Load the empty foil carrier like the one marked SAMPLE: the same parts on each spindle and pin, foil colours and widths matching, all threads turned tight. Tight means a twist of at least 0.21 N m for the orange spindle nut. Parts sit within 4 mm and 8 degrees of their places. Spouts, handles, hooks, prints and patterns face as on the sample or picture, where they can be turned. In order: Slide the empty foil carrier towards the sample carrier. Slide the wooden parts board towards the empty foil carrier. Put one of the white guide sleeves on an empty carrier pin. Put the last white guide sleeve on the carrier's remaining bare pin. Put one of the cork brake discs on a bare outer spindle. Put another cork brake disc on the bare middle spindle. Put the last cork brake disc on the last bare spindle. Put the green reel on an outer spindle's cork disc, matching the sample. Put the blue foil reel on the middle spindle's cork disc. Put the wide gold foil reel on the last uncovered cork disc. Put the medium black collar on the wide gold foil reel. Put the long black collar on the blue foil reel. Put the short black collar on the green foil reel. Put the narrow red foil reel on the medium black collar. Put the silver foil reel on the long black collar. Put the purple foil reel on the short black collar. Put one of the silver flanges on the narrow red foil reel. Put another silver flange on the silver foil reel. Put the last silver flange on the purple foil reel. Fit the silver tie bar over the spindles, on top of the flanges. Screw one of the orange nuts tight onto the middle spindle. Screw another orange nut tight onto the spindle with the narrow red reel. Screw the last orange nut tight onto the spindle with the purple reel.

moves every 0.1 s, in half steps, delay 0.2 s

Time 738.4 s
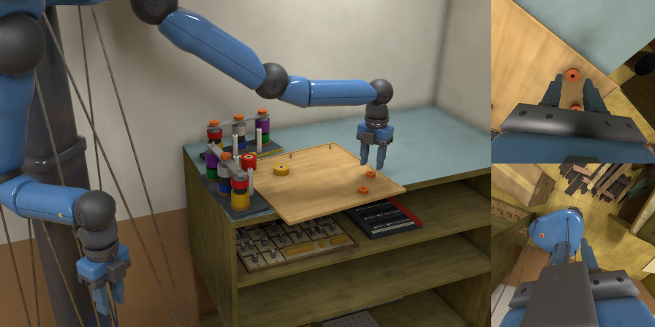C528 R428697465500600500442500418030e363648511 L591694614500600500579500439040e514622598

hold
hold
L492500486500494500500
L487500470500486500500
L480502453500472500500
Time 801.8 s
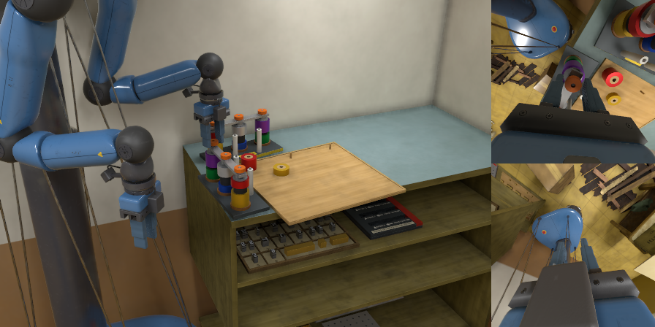C528 R443677494500600500465500406030e369628521 L473673611500600500556500583038e395631615

L500500500500382500500
L500500500500382500500
L500500500500382500500
L500500500498382499500
L500498500498382499500
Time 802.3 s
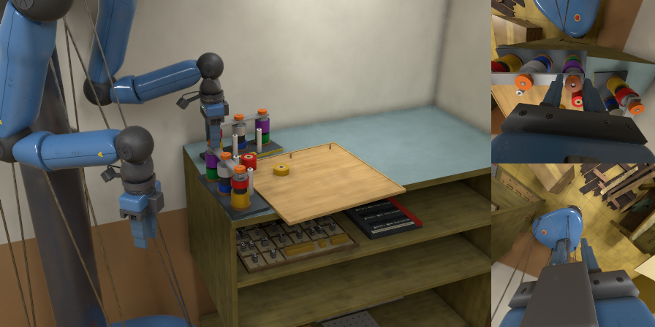C528 R443677494500600500465500406030e369628521 L473673611500600500450500587038e395631616

L500498500500382500500
L500500500500382500500
L500500500500382500500
L500500500500382500500
L500498500500384500500
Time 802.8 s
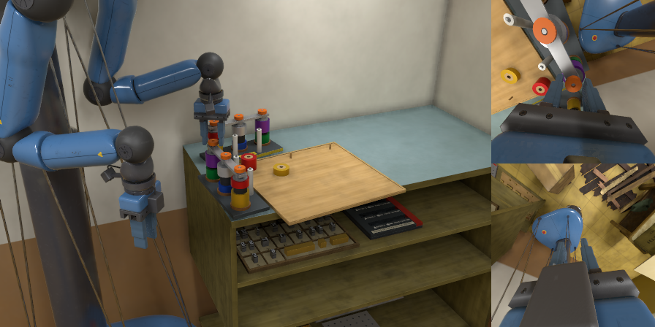C528 R443677494500600500465500406030e369628521 L473673611500600500400500493038e395631615

L500498500500382500500
L500500500500382500500
L500500500500390500480
L500500500500428500500
L500500500500472500500
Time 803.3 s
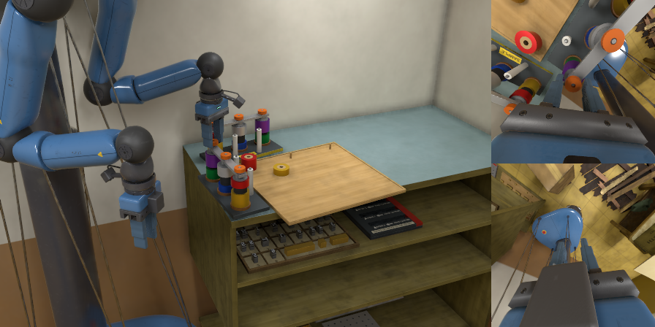C528 R443677494500600500465500406030e369628521 L473673611500600500459500409038e395631615

L500500500500494500500
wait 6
L499498502
hold
hold
L499498502500550500500
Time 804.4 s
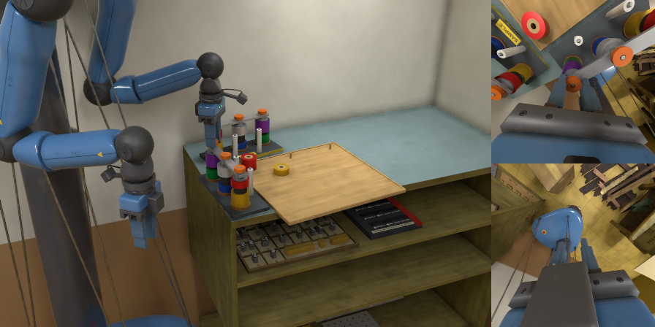C528 R443677494500600500465500406030e369628521 L473673611500600500471500404029e395631615

L499500502500600500500
L499500502500616500500
L499498502500618500500
L499498502500620500500
L499498502500620500500
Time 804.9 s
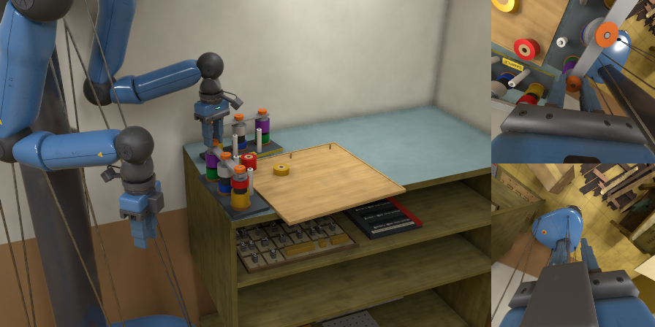C528 R443677494500600500465500406030e369628521 L473673611500600500417500444029e395631615

L499498502500620500500
L499498502500620500500
L501498502500620500500
L501500502500618500500
L501500502500618500500
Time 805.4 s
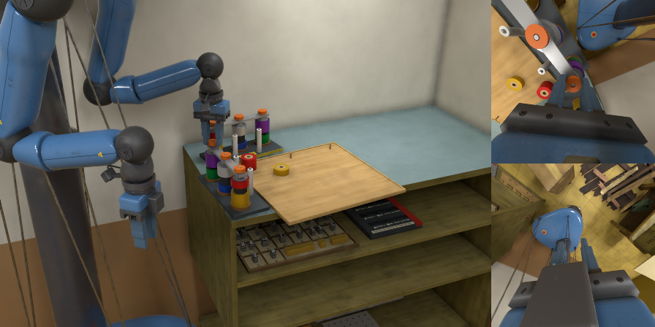C528 R443677494500600500465500406030e369628521 L473673611500600500414500551029e395631615

L501498502500620500500
L501498502500620500500
L501498502500618500500
L501498502500618500500
L501498502500620500500
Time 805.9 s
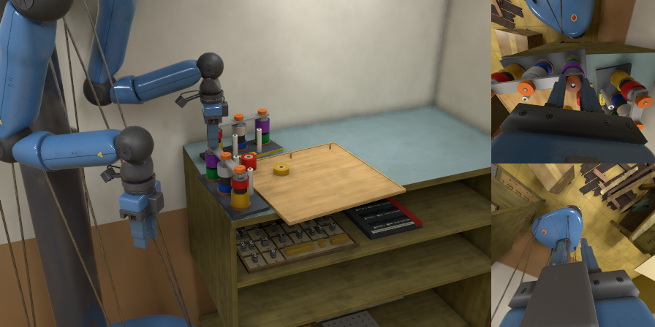C528 R443677494500600500465500406030e369628521 L473673611500600500507500600029e395631615

L501498502500620500500
L501498502500618500500
L500498500500618500500
L500498500500620500500
L499498502500620500500
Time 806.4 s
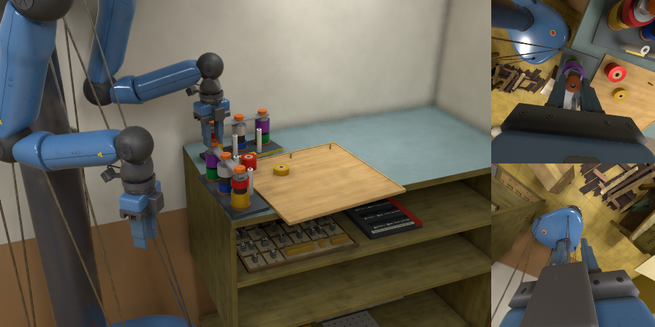C528 R443677494500600500465500406030e369628521 L473673611500600500593500538029e395631615

L499498502500618500500
L499498502500618500500
L499498502500618500500
L499498502500618500500
L499498502500612500510
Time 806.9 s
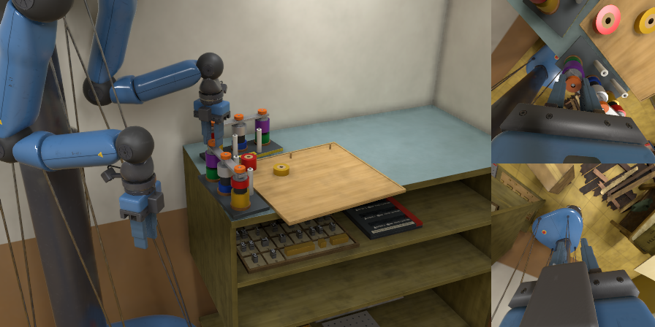C528 R443677494500600500465500406030e369628521 L473673611500600500574500433029e395631615

L499498502500572500509
L499498502500528500500
hold
hold
L500500500500500500500
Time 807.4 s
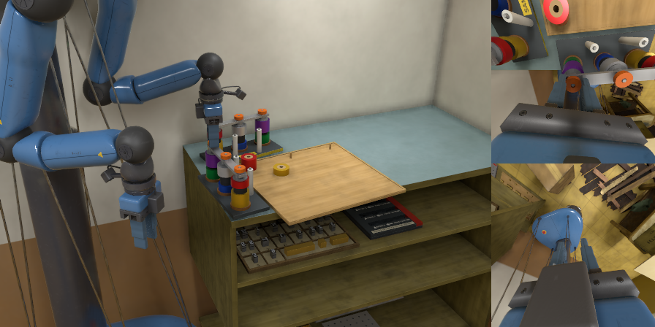C528 R443677494500600500465500406030e369628521 L473673611500600500517500401035e395631615

hold
hold
hold
L500500500500450500500
L500500500500400500500
